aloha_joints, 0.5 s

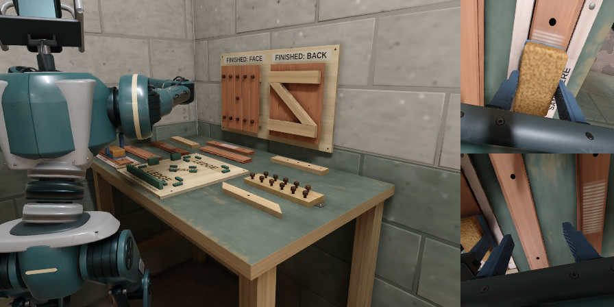R joints 95 27 -88 67 -88 96 10, 575 -171 113, 0 1 -100, 50 -87 -1, 72. L joints 105 -2 -115 71 -67 72 -84, 486 -57 44, 1 0 -100, -50 86 0, 51. Torso joints 312. Base. Camera -856 -307 361, 95 -18 -26, -19 -98 -1
[1.825, -0.042, -2.003, 1.231, -1.176, 1.258, -1.459, 0.46, 1.650, 0.465, -1.529, 1.163, -1.529, 1.669, 0.178, 0.66, 0.312, 0.000, 0.000, 0.000]

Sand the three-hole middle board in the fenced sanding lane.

[1.787, -0.034, -2.006, 1.140, -1.178, 1.280, -1.548, 0.37, 1.649, 0.462, -1.529, 1.156, -1.529, 1.669, 0.174, 0.66, 0.311, 0.000, 0.000, -0.001]
